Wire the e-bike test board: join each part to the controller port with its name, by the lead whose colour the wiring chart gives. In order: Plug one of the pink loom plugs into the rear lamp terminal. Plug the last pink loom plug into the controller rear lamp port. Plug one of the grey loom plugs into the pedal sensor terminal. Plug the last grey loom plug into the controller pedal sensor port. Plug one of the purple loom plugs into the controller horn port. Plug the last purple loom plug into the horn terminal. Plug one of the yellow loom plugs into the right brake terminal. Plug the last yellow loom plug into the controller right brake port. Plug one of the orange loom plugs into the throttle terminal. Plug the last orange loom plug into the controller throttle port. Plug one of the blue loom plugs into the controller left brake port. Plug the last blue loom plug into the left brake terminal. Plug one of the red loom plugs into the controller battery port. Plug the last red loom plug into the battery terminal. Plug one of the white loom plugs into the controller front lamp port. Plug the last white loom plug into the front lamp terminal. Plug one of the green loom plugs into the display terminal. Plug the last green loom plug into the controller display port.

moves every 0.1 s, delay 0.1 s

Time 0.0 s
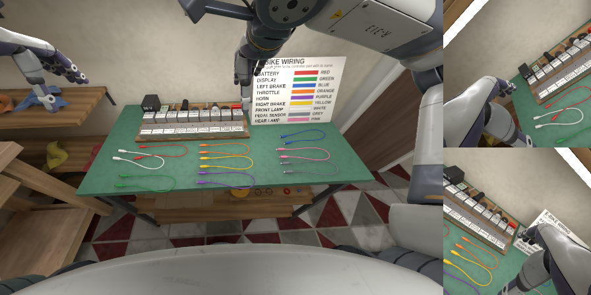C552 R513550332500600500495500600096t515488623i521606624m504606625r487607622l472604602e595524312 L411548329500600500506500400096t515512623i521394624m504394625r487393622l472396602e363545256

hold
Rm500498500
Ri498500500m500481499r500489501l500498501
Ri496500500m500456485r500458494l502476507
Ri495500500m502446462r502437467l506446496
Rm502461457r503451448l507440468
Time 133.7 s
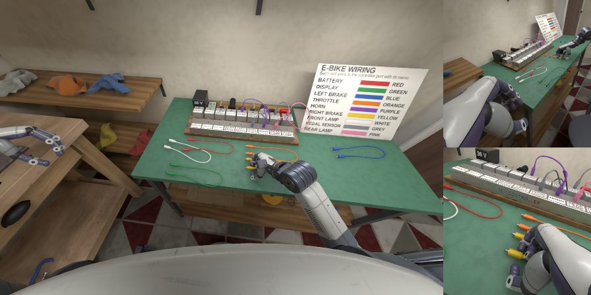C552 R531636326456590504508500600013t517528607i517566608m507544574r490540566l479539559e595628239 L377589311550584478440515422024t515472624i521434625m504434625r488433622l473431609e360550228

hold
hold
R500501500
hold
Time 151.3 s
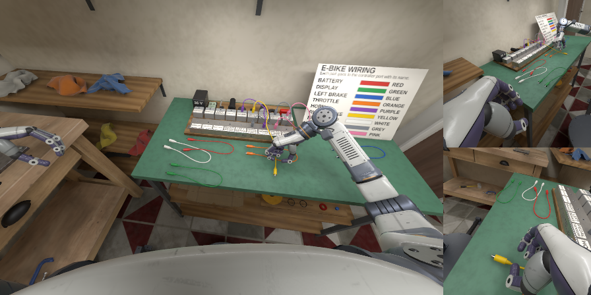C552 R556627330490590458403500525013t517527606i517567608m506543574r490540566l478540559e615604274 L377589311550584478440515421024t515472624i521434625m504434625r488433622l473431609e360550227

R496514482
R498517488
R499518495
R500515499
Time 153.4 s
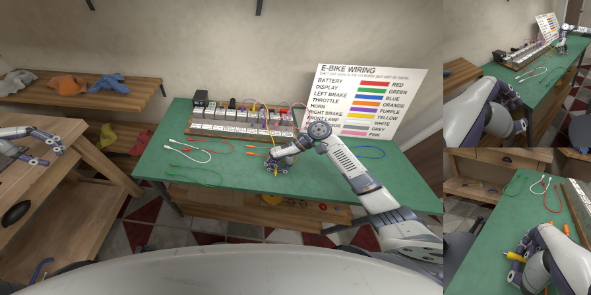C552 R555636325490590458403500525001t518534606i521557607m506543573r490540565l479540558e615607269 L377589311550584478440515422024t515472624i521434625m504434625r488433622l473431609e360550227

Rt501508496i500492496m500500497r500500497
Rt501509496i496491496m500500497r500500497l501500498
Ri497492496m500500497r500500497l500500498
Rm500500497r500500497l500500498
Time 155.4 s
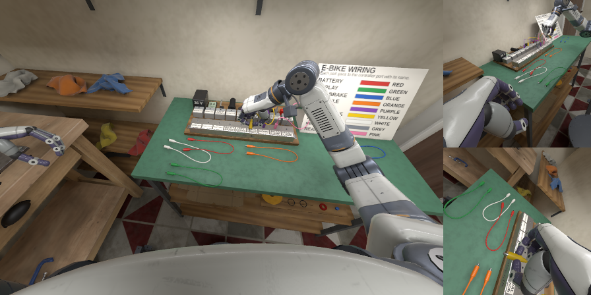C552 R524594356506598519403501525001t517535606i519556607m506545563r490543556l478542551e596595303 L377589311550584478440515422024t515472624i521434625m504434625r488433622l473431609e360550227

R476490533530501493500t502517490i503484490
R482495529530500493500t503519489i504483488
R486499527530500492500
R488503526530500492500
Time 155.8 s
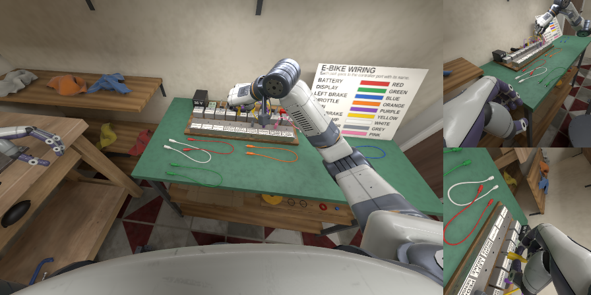C552 R516591369515582555403500526001t517535606i519556607m506545563r490543556l478542551e591594306 L377589311550584478440515422024t515472624i521434625m504434625r488433622l473431609e360550227

R488507525530500492500
R489514523528500493500
R491523522526500493500
R495539517520500495500
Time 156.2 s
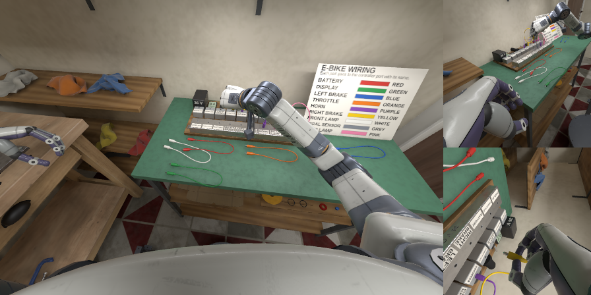C552 R512593380522555580404500526001t517535606i519556607m506545563r490543556l478542551e590600303 L377589311550584478440515422024t515472624i521434625m504434625r488433622l473431609e360550227

R497549511513500496500
R500549505507500498500
R500538502t502517490i503484489r500500499
R501521500t502512494i503488493m500500499l500500499
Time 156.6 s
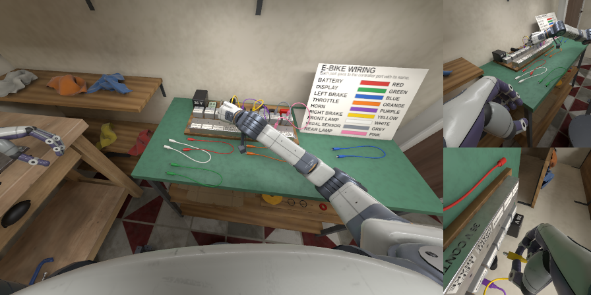C552 R511610383524544587404500526001t517535606i519556607m506545563r490543556l478542551e589609295 L377589311550584478440515421024t515472624i521434625m504434625r488433622l473431609e360550227

R500509500t501508496i501492496r500501499
hold
hold
hold
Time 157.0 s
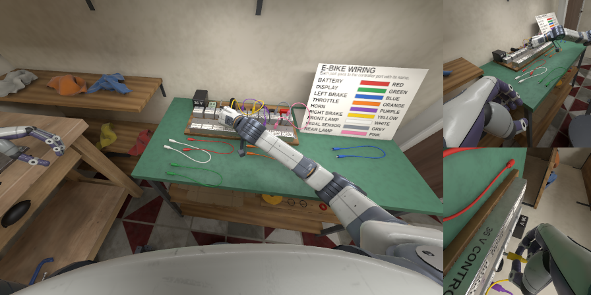C552 R511612383524544587404500526002t517534606i519556608m506545562r490544555l478542550e589610294 L377589311550584478440515421024t515472624i521434625m504434625r488433622l473431609e360550227

hold
hold
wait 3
R501502500502500506500
R502505500504500512500
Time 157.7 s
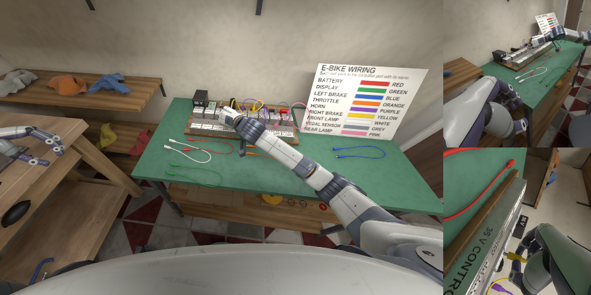C552 R511612383523544587404500526002t517534606i519556608m506545562r490544555l478542550e590610293 L377589311550584478440515421024t515472624i521434625m504434625r488433622l473431609e360550227

R502507499503500511500
R501506500
R500504501
R499505500
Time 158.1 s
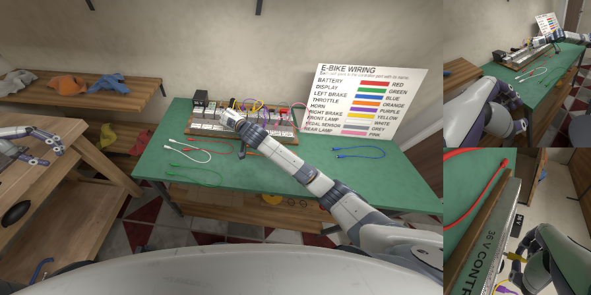C552 R511614383518544588404488526002t517534606i519556608m506545562r490544555l478542550e590613289 L377589311550584478440515422024t515472624i521434625m504434625r488433622l473431609e360550228

R500504500
R500504500
hold
Rt502509495i502490494m500500501r500499500l501500501
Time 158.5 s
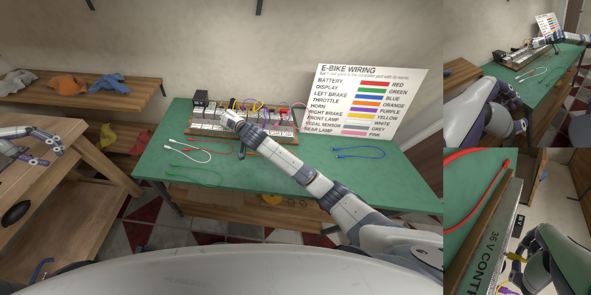C552 R511615383518543588404488526002t517535606i519556608m506545562r490544555l478542550e590614288 L377589311550584478440515422024t515472624i521434625m504434625r488433622l473431609e360550228

Rt502511494i503489493
Rt502513493i503487492
Rt502515492i503486491
R500503500t503518489i504483488
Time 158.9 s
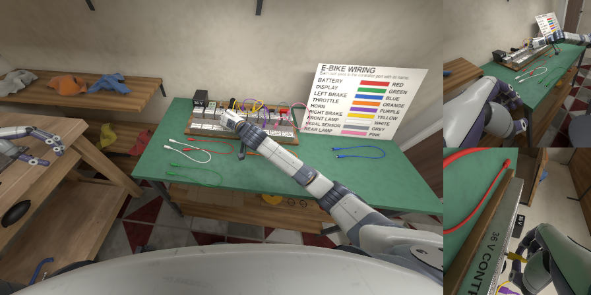C552 R511615383518544588404488526001t517535606i519556607m506545563r490543556l478542551e590614288 L377589311550584478440515422024t515472624i521434625m504434625r488433622l473431609e360550228

R499506499t503519488i504482487
R498508499t503519489
R498509499
R499509499
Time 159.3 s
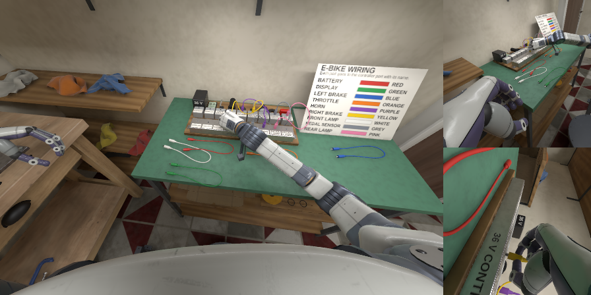C552 R510616383518543588404487526001t516535606i519556607m506545563r490543556l478542551e589615288 L377589311550584478440515422024t515472624i521434625m504434625r488433622l473431609e360550228

R500509499
R501510499499500500500
R501510499
R501511499
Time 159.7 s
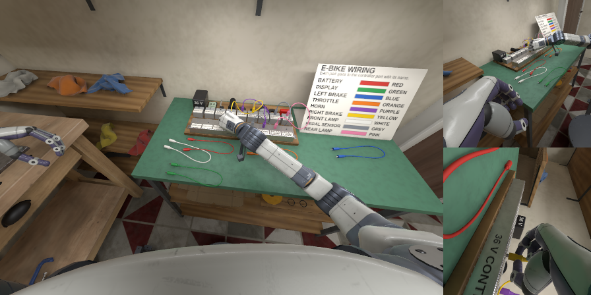C552 R510617383518543589404487526001t515535606i519556607m506545563r490543556l478542551e590615288 L377589311550584478440515422024t515472624i521434625m504434625r488433622l473431609e360550228

R501511500
R501512500
hold
hold
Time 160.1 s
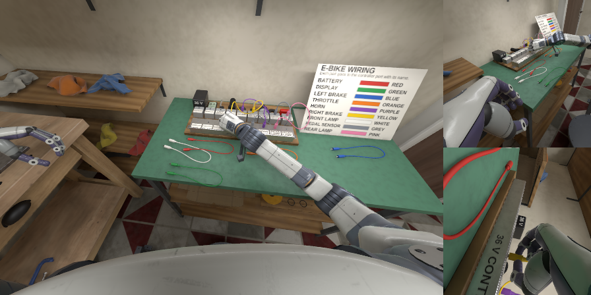C552 R510618383518543589404487526001t515535606i519556607m506545563r490543556l478542551e589615287 L377589311550584478440515422024t515472624i521434625m504434625r488433622l473431609e360550228

R501509499
R501510499
R501511499
hold
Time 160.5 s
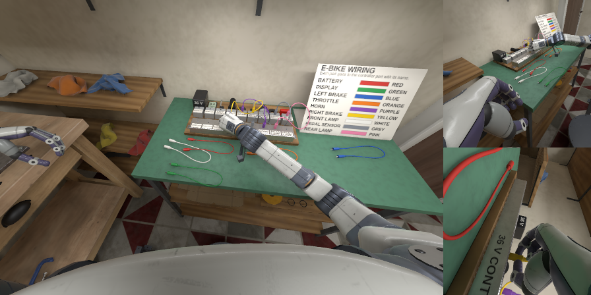C552 R510618383518543589404487526001t514535605i519556607m506545563r490543556l478542551e589615287 L377589311550584478440515422024t515472624i521434625m504434625r488433622l473431609e360550228

hold
R501509499
R501506499t507519489
R501504499
R501502499
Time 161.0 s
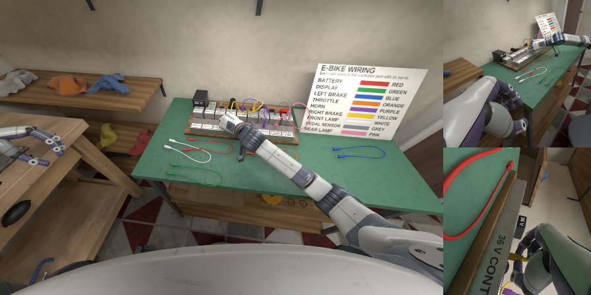C552 R511618383518543588404487526001t515535606i519556608m506545563r490543556l478542551e590615287 L377589311550584478440515422024t515472624i521434625m504434625r488433622l473431609e360550228

R501499499
R501498499
R501498499
hold
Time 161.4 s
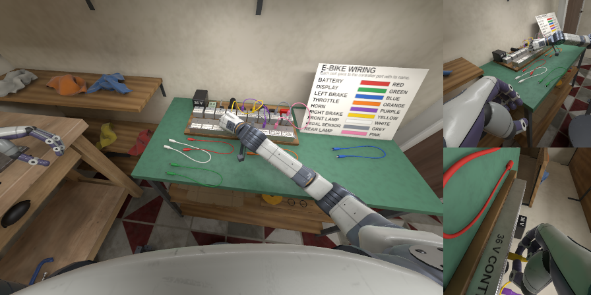C552 R511617383518544588404488526001t517535606i519556607m506545563r490543556l478542551e590615287 L377589311550584478440515421024t515472624i521434625m504434625r488433622l473431609e360550227

hold
Rt503510495i502490494
Rt499500500i500499500
Rt499498500i499502500
Rt499496500i499504500
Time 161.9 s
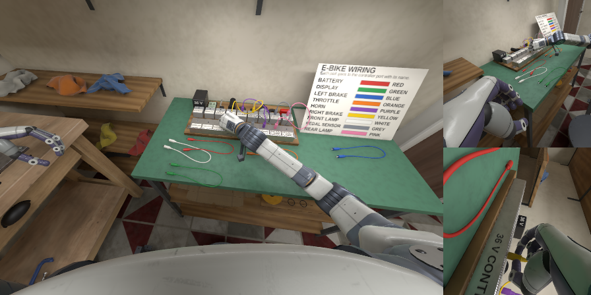C552 R511617383518544588404487526003t517534607i519557608m506545563r490543556l478542551e590615287 L377589311550584478440515422024t515472624i521434625m504434625r488433622l473431609e360550227

Rt500492501i499509499m500499503r500499502l500499501
Rt501493501i499509499m500499506r500497503l500500503
Rt501497500i499505500m500500506r500498506l500499503
Rm500500506r500499504l501498506
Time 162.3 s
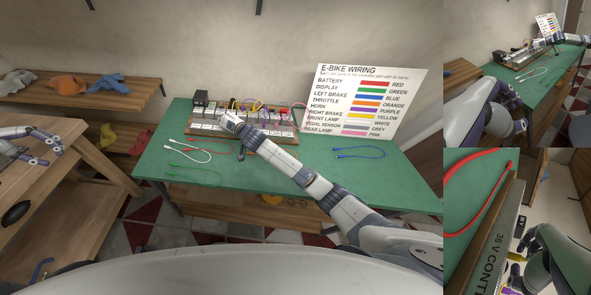C552 R511617383518544588404487526014t517526607i518567607m506544567r490541558l478541553e590615287 L377589311550584478440515421024t515472624i521434625m504434625r488433622l473431609e360550227

R499498495m500499505
R497494485499500501500m500499504r500500502l500500503
R495486477496500505500r500500502l500500502
R495476474491501512500r500500502
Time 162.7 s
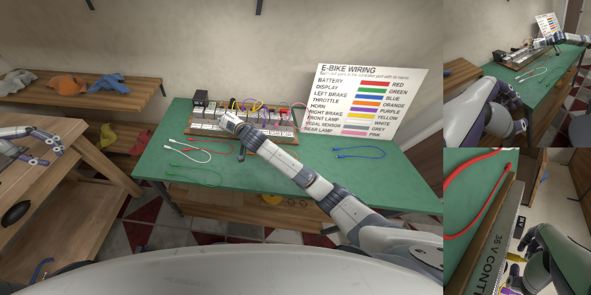C552 R510616379518545588404487526014t517527607i517567608m506543573r490540563l478540558e590615286 L377589311550584478440515421024t515472624i521434625m504434625r488433622l473431609e360550227

R497472476486503517500r500500502
R500475479482504520500r500500502
R503482482479506520500r500500502
R505488484478507519500
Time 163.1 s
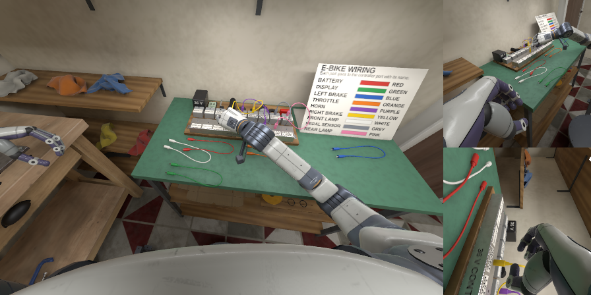C552 R509607370509564577410472534014t517527607i517567608m506543574r490540565l478539559e591615286 L377589311550584478440515421024t515472624i521434625m504434625r488433622l473431609e360550227

R506491484478509519500
R507493484479511518500
R508495484479513517500
R509497485479514516500
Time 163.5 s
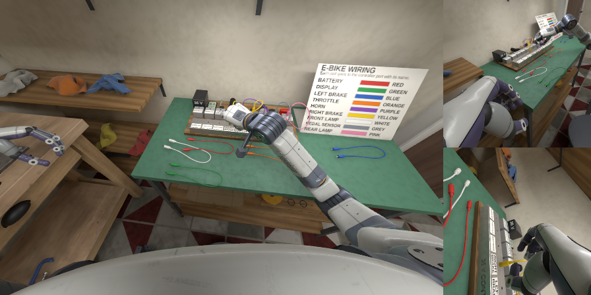C552 R511604363498584555424463554014t517527607i517567608m506543574r490540566l479539559e588617286 L377589311550584478440515421024t515472624i521434625m504434625r488433622l473431609e360550227

R510498486480516515500
R512499486481517515500
R515502485482518514500
R518505485482519514500
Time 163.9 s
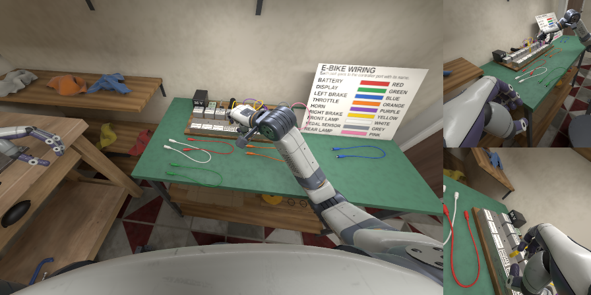C552 R515604356488594532446467577014t517527607i517567608m506543574r490540566l479539559e583620283 L377589311550584478440515421024t515472624i521434625m504434625r488433622l473431609e360550227

R522508486483521514500
R527512487484521514500
R532517487485521514500
R536522488485521514500
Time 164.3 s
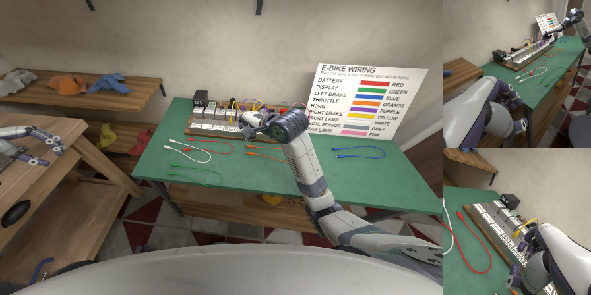C552 R524607350476596515475479594014t517527607i517567608m506543574r490540566l479539559e582625275 L377589311550584478440515421024t515472624i521434625m504434625r488433622l473431609e360550227

R536528489486521514500
R532534491488520513500
R524536492491517510500
R516533495493512507500
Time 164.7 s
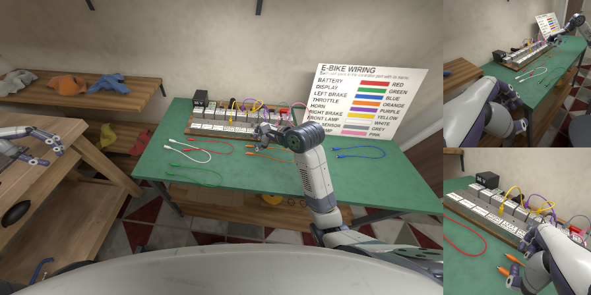C552 R536619346461592507504494600014t517527607i517567608m506543574r490540566l479539559e583630260 L377589311550584478440515421024t515472624i521434625m504434625r488433622l473431609e360550227

R509524497496508505500
R504513499
hold
hold
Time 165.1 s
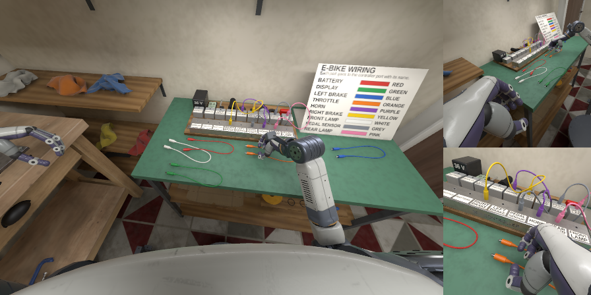C552 R539627345456590506514500599014t517527607i517567608m506543574r490540566l479539559e582632254 L377589311550584478440515421024t515472624i521434625m504434625r488433622l473431609e360550227

hold
R494501501
R488502502
R482505502
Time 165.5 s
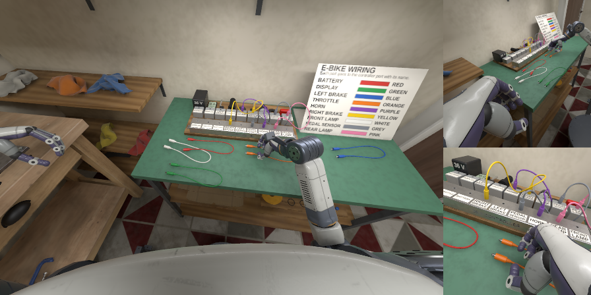C552 R537627345457590506514500599014t517527607i517567608m506543574r490540566l479539559e581632255 L377589311550584478440515422024t515472624i521434625m504434625r488433622l473431609e360550227

R481509502
R487513501
R494516500
R500513500
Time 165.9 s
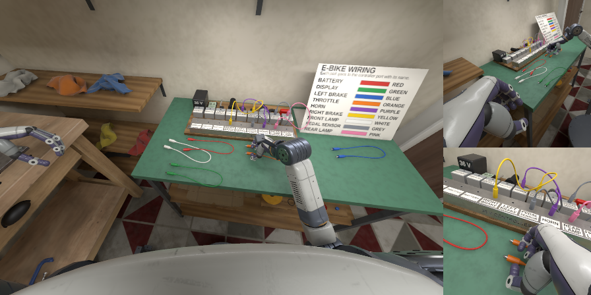C552 R532631345457590506514500599014t517527607i517567608m506543574r490540566l479539559e578633253 L377589311550584478440515422024t515472624i521434625m504434625r488433622l473431609e360550227

R500510500
R500508498
R499509495
hold
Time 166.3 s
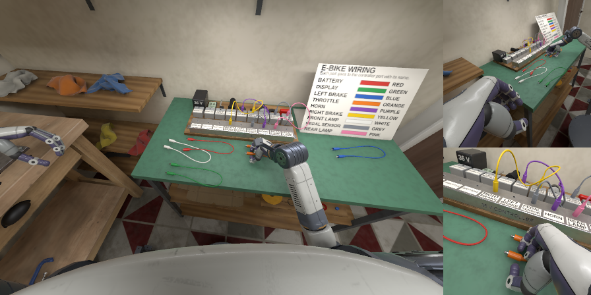C552 R532635345457590506514500599014t517527607i517567608m506543574r490540566l479539559e578633250 L377589311550584478440515422024t515472624i521434625m504434625r488433622l473431609e360550227

R500502498
hold
hold
hold
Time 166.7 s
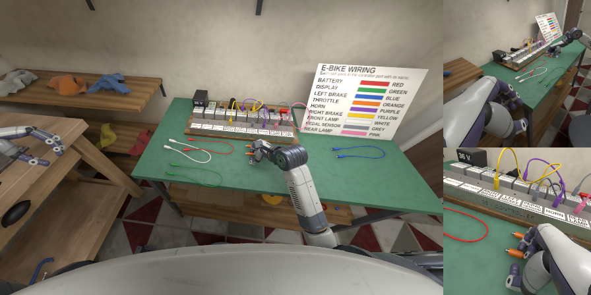C552 R532636344457590506514500599013t517527606i517567608m506543574r490540566l479539559e578634250 L377589311550584478440515422024t515472624i521434625m504434625r488433622l473431609e360550227

Rt500505500i500495500
hold
Ri501495500
Ri501495500
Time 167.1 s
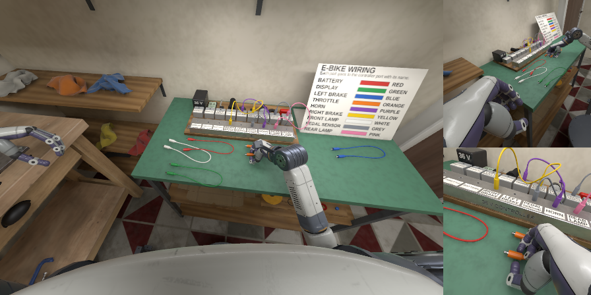C552 R532636344457590506514500599007t518531606i518562608m506543574r490540566l479539559e578634250 L377589311550584478440515422024t515472624i521434625m504434625r488433622l473431609e360550228

Rt500501500i501495500
Rt500502500i500495500
Rt500503500i500495500
Rt500502498i500497498
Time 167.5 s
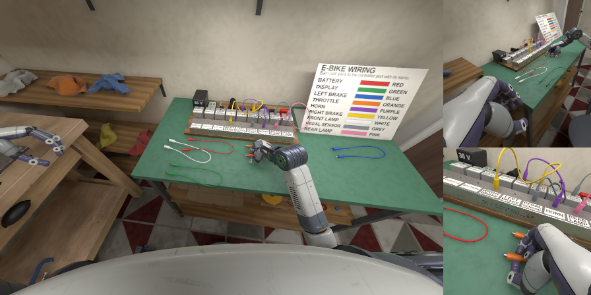C552 R532636344457590507514500599003t518533607i518558609m506543574r490540566l479539559e578634250 L377589311550584478440515421024t515472624i521434625m504434625r488433622l473431609e360550228

Rt501509495i502490494m500500498r500500498l500500498
Rt502516491i504485489m500500497r500500497
Rt501511494i502489493m500500497r500500497l501500497
Rt500507497i501493497m500500497r500500497
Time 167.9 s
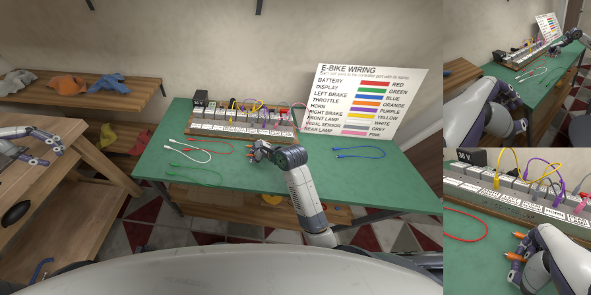C552 R532636344457590506514500599001t518534606i519556607m506544571r490540563l479540557e578634250 L377589311550584478440515421024t515472624i521434625m504434625r488433622l473431609e360550227

Rm500500497r500500497l501501498
Ri501493496m500500497r500500497l500501498
Rm500500497r500500497l500500498
Rm500500497l500500498
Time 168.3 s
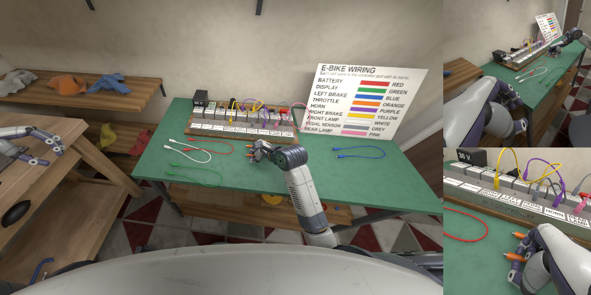C552 R532636344457590506514500599001t518534606i519556608m506544567r490540560l479540554e578634250 L377589311550584478440515422024t515472624i521434625m504434625r488433622l473431609e360550227

R500497500m500500497r500501497l500501498
R500492500
R499481500501498498500m500501498l500501498
R499468498502496496500r499501499
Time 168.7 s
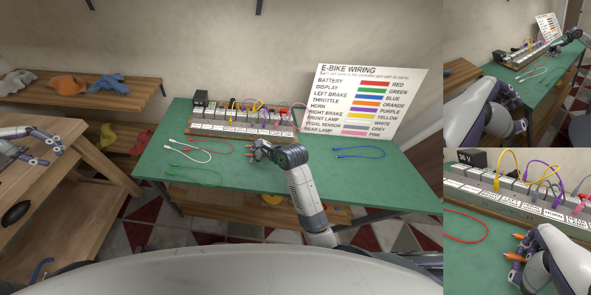C552 R532633344457590506513499599001t518534606i519556607m507544564r490541557l478541552e578633252 L377589311550584478440515422024t515472624i521434625m504434625r488433622l473431609e360550227

R497453497505492491500
R495441497509488486500
R492433499512484481500t501509495i502491495r500502499
R489430501515481477500t501511494i502489494
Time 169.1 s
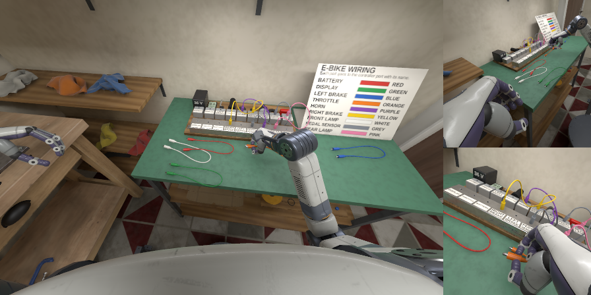C552 R531612343472595512498487599001t518534606i519556607m507545563r490542556l478542551e581628268 L377589311550584478440515422024t515472624i521434625m504434625r488433622l473431609e360550228

R486431504517478474500t501513493i503488492
R484432507518475471500t501514492i503486491
R483433509519474470500t500510494i502490493m500501499
R484433510519474470500t500506496i501493496
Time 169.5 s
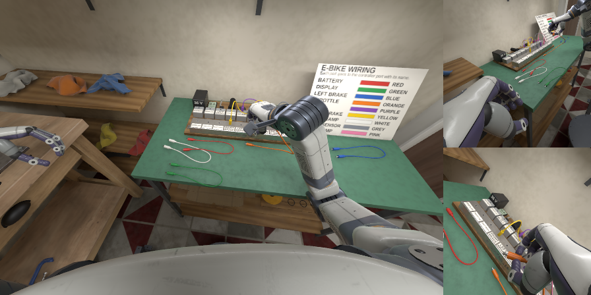C552 R526585346502595531460472587001t518535606i519556607m506545563r490543556l478542551e583611295 L377589311550584478440515422024t515472624i521434625m504434625r488433622l473431609e360550227

R485433510519475472500t500507496
R486432509518477473500t501509495i502490494e512426545
R489431507516479476500t501511494i503488493e526412536
R493430504513482480500t501513493i503487492e528408526
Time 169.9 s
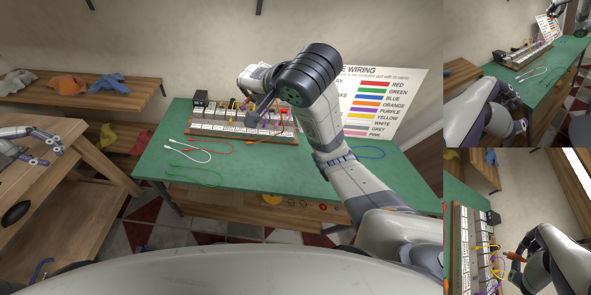C552 R521559351521580556426476562002t518535606i519556607m506546562r490543556l478542551e587583314 L377589311550584478440515422024t515472624i521434625m504434625r488433622l473431609e360550227

R496434500510486485500t501515491i503485490e520419515
R496439495507490490500t502517490i504484489e513430508
R496449489504492494500t501517490e509442503
R494461483503492497500i503483490e509455498
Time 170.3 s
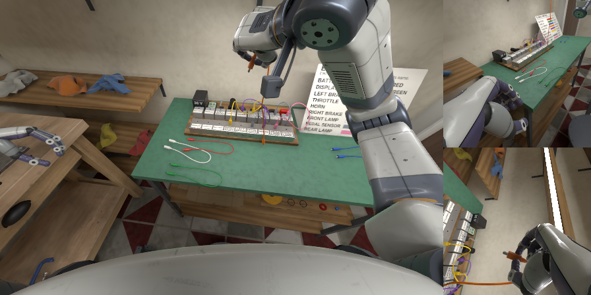C552 R520534350524569568414483548001t518535606i519556607m506546562r490543556l478542551e593554318 L377589311550584478440515421024t515472624i521434625m504434625r488433622l473431609e360550227

R494475479502491499500t501513494i503487493e506473497
R494487477501489499500t500508496i502491496m500500499r500501499l500501499
R495496476501487499500r500500499
R495500477501486499500i502491495m500499500
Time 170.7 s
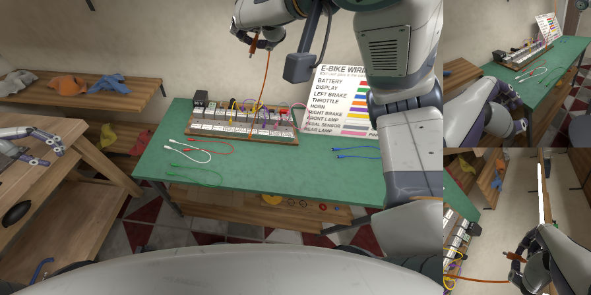C552 R517528341516567572408484535002t518534606i520556608m507546562r490544555l478542550e594548317 L377590311550584478440515422024t515472624i521434625m504434625r488433622l473431609e360550228

R495502476501486499500m500500501l500499501
R494503477501486499500
R494508481501488499500
R494517489501489499500
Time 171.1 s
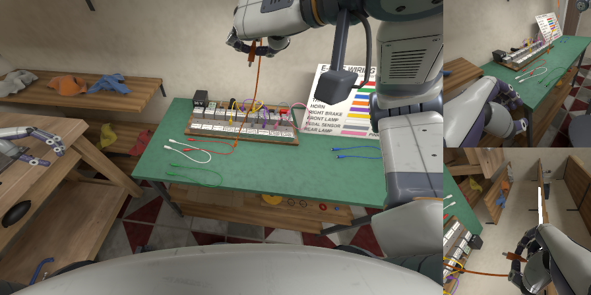C552 R515529333503566575403485517002t518534606i520556608m506545563r490543555l478542551e596551316 L377590311550584478440515421024t515472624i521434625m504434625r488433622l473431609e360550228

R495528509501492499500
R496538534501495499500
R498547554502499498500e507549489
R499553563503501497500t501510495i501490494r500500501e506551487
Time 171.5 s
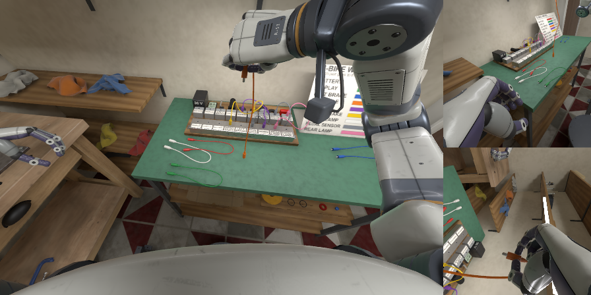C552 R513543343499565576401487510002t518534606i520556608m506545563r490543555l478542551e599565313 L377589311550584478440515421024t515472624i521434625m504434625r488433622l473431609e360550228

R500555563505502497500t501512494i501488493e503546486
R500557561505503496500t501514492i502486491
R501557557506504496500t502516491i502485490
R500557555506505495500t502518489i500483488
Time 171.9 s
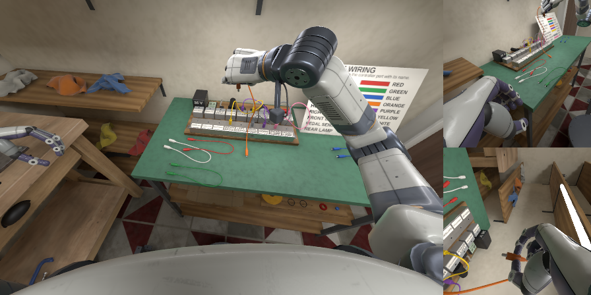C552 R513564366505560580401491513002t517534606i520556608m506545563r490543556l478542551e600580308 L377589311550584478440515421024t515472624i521434625m504434625r488433622l473431609e360550227

R500557553506506495500t503520488i503482487
R499557552505506495500
R499557550505506496500
R499556549504505496500
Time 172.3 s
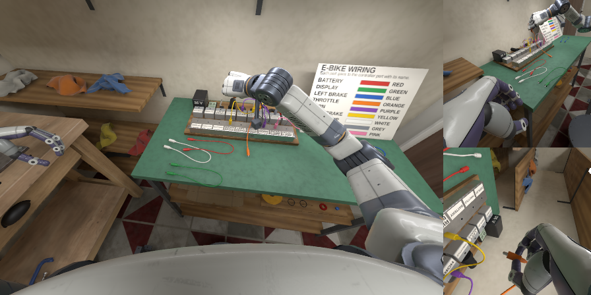C552 R513585386515554583402496520001t518535606i519556608m506545563r490543556l478542551e596590306 L377589311550584478440515422024t515472624i521434625m504434625r488433622l473431609e360550227

R499554546504505496500
R500551543503504496500
R500544536502503498500
R500535529501502499500
